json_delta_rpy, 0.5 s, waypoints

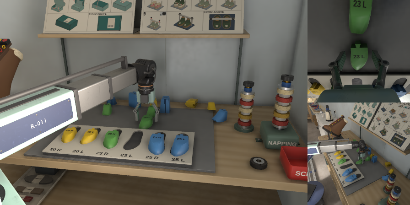R 746 177 30, 0 0 -100, 62 -79 0, 72. Base. Camera 38 -641 532, 63 68 -37, 73 -68 -2

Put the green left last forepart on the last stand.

{"arm": {"position": {"x": -5.6, "y": -3.0, "z": 12.0}, "rotation": {"roll": -0.2, "pitch": -0.2, "yaw": -0.9}, "grip": 0.40}, "base": {"forward": -0.2, "left": 0.2, "turn_left": 0.0}}
